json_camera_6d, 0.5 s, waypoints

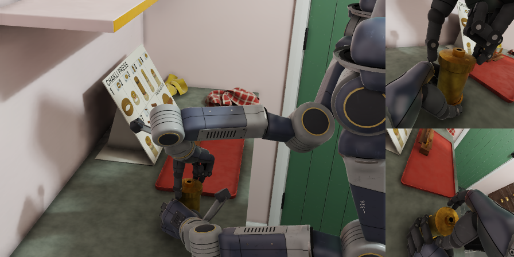R -9 136 1089, -2 90 43, 54 -35 77, 73, tips 15 2 125, 24 90 125, 6 90 125, -10 41 59, -21 40 54. L -8 216 1128, 25 23 94, 83 44 -33, 58, tips 15 -10 124, 21 -81 125, 4 -85 125, -12 -82 122, -27 -80 109. Base. Camera 1511, 3 -90 -44
{"right": {"position": [-0.009, 0.136, 1.089], "rotation": [-0.844, -0.250, 0.476, 0.537, -0.355, 0.766], "gripper": 0.073, "thumb": [0.015, 0.002, 0.125], "index": [0.024, 0.090, 0.125], "middle": [0.006, 0.090, 0.125], "ring": [-0.010, 0.041, 0.059], "little": [-0.021, 0.040, 0.054]}, "left": {"position": [-0.008, 0.216, 1.128], "rotation": [0.492, -0.866, 0.084, 0.834, 0.442, -0.329], "gripper": 0.058, "thumb": [0.015, -0.010, 0.124], "index": [0.021, -0.081, 0.125], "middle": [0.004, -0.085, 0.125], "ring": [-0.012, -0.082, 0.122], "little": [-0.027, -0.080, 0.109]}, "base": [0.000, 0.000, 0.000]}

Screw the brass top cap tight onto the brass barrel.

{"right": {"position": [-0.009, 0.132, 1.086], "rotation": [-0.930, -0.179, 0.320, 0.366, -0.391, 0.844], "gripper": 0.074, "thumb": [0.015, 0.002, 0.125], "index": [0.024, 0.091, 0.125], "middle": [0.006, 0.091, 0.125], "ring": [-0.010, 0.041, 0.064], "little": [-0.022, 0.039, 0.059]}, "left": {"position": [-0.008, 0.217, 1.128], "rotation": [0.494, -0.865, 0.084, 0.834, 0.444, -0.328], "gripper": 0.043, "thumb": [0.014, -0.026, 0.123], "index": [0.021, -0.073, 0.124], "middle": [0.004, -0.078, 0.124], "ring": [-0.011, -0.080, 0.121], "little": [-0.028, -0.079, 0.109]}, "base": [0.000, 0.000, 0.000]}
